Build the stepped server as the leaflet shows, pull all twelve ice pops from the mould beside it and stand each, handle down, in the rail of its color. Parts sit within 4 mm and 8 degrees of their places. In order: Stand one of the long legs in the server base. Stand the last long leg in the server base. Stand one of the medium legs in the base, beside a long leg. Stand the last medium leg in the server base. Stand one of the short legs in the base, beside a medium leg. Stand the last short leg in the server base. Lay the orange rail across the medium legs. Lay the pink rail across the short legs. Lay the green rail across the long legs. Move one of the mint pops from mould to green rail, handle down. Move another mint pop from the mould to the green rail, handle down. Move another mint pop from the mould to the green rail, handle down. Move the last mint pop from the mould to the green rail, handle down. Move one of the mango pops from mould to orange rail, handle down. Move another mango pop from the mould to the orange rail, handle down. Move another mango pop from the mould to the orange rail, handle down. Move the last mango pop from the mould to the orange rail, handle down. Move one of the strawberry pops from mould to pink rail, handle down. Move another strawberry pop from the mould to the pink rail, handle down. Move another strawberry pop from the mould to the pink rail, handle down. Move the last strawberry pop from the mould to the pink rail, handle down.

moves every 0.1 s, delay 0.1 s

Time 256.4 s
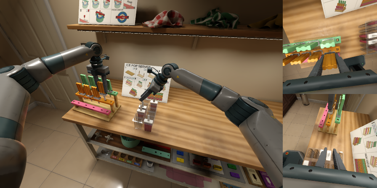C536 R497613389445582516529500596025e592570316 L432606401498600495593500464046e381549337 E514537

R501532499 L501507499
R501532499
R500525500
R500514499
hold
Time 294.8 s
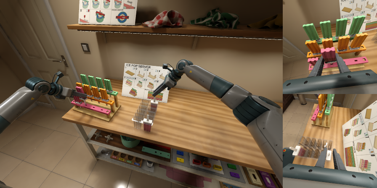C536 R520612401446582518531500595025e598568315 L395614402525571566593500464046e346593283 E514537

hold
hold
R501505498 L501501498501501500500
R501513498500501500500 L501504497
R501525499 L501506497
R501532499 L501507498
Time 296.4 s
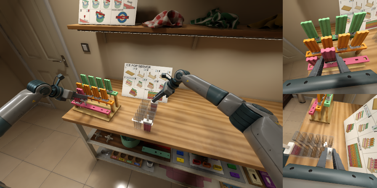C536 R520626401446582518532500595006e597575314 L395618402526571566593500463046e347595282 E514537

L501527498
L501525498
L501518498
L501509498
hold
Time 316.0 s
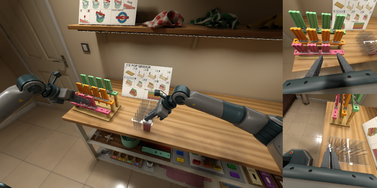C536 R504626358446582519533500594004e614581303 L409609377531580551594480473060e342588279 E514537

L502495494496499498460e509516510
L506482480487497493460e503495514
L513469465476493487460e499478520
L524463459469489484481e496461525
L534468463466487483500e498458528
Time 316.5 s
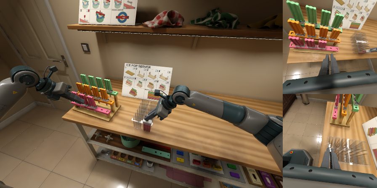C536 R504626358446582519533500594004e614581303 L412602369538585537593467483000e345589284 E514537

L541478474469487486500e500461528
L542486482473487488500e508477531
L545491488476487490500
L554496493475485490500
L565499497473483490500
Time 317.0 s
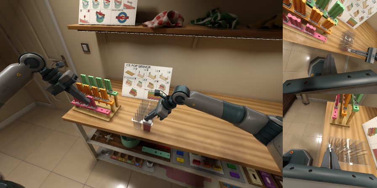C536 R504626358446582519533500594004e614581303 L429595360549586509584450519000e346577296 E514537

L574504503471481491500
L578506507469479491500
L578510513468477493500
L575514518468476495500
L570519526468474498500e558525540
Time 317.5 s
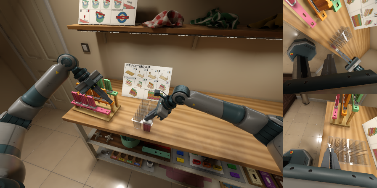C536 R504626358446582519533500594004e614581303 L460597363560579487566460563000e366589318 E514537

L565523532469474500500
L559527533471475501500
L555530529475478502500
L548533516483484502500
L543535504
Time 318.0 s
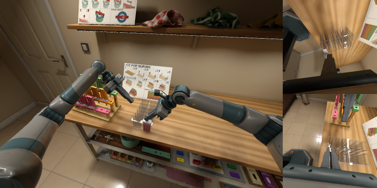C536 R504626358446582519533500594004e614580303 L486608375566571476538495592000e390597333 E514537

L538537493498496500500
L537538488500498500500
L531533488
L525525490
L514519494
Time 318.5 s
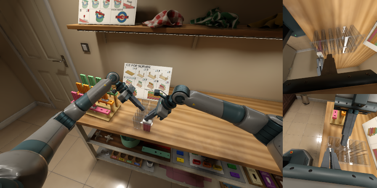C536 R504626358446582519533500594004e614580303 L502624372567571476533500594000e400606333 E514537

L506517496
L501518497
L499518497e503511493
R500496499 L499513498
R500492499 L500509498
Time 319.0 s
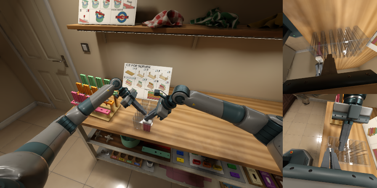C536 R504626358446582519533500594004e614581303 L505631371567570477533500594000e401610331 E514537

R500488499
R501484499
R500483499500500500500
hold
hold
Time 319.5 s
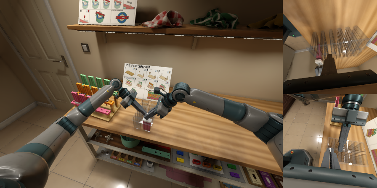C536 R504622358446582519533500594004e614579304 L505631372568569477533499594000e401611331 E514537

R501500499
hold
hold
hold
R500492499 L500508498
R500483499
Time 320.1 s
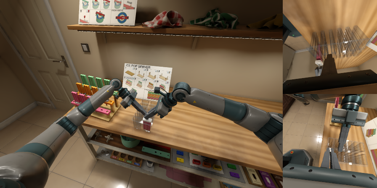C536 R504622358446582519533500594004e614578304 L505631372568569477533499594000e402611331 E514537

R500465499e500476506 L500507498
R500452499 L500506498
R500444500
R501446500 L500504498
R501453500500500501500 L500499499
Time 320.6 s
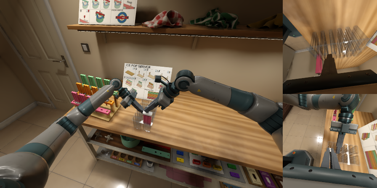C536 R504605358446582519533500594004e614569306 L505631372568570477533499594000e402611331 E514537

R503460502501501503500 L500492500
R506467507503502510500 L496483502
R511473514505503517500 L491473504
R516479521508505526500 L477463507
R521481528510506533500 L467456510
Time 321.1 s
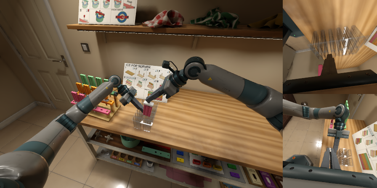C536 R506590361437574523535501594004e617563304 L503625372567571477533500594000e401609332 E514537

R524483534511507537500 L460454513501500499500
R525484538512508538500 L462457513504500498500
R523488540511509537500 L473467511511499495500
R519492539511509536500 L485476508519497492540
R510500531511509536500 L495485506528495488540
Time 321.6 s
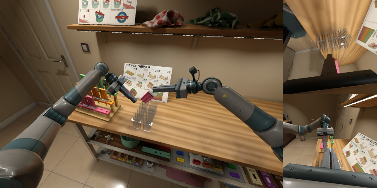C536 R515583376412528539543507590004e626590289 L488608378569570483532492594000e392599333 E514537

R501508521512508536500 L501488506534494485540e471526464
R492516510512508535500 L504489505538494483537e473534457
R489519503511507532500 L505488504539494483500e478538454
R489518499509506525500 L505487504539493483500
R492513498506504518500 L505486503539493482500
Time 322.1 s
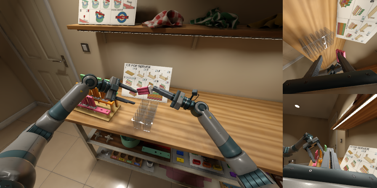C536 R515588384416477549547515587004e606627277 L489603381583551521516440579065e379608318 E514537

L505485502539493482500
R499502498 L505486501538494483500
L506487502533494485500
R501499498500500501500 L508490503526495488500
L512493506517496492500
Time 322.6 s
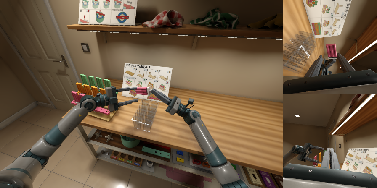C536 R514591384420466550547517587004e591639272 L491597383588510547492407536065e378627298 E514537

L515496508
L513498506
hold
R500498498501500500500
R500498498
